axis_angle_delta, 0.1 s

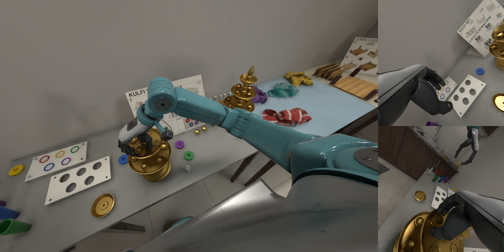R 388 20 241, 0 0 -100, 26 97 0, 39, tips 15 19 125, 24 72 125, 6 74 125. L 408 354 337, 0 0 -100, -98 20 0, 42, tips 15 -18 124, 24 -75 126, 6 -75 125. Base. Head -26 49. Camera 115 -34 617, 59 -28 -75, -43 -90 0

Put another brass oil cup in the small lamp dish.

right position: 0.0 0.1 0.0; rotation: -0.35 0.57 0.74 0.1; gripper: 4.3; thumb: 0.0 -0.1 0.0; index: 0.0 0.7 0.0; middle: 0.0 0.1 0.0
left position: 0.0 0.0 0.0; gripper: 4.2; thumb: 0.0 0.0 0.0; index: 0.0 0.0 0.0
base: 0.0 0.0 0.0
head: 0.1 0.0
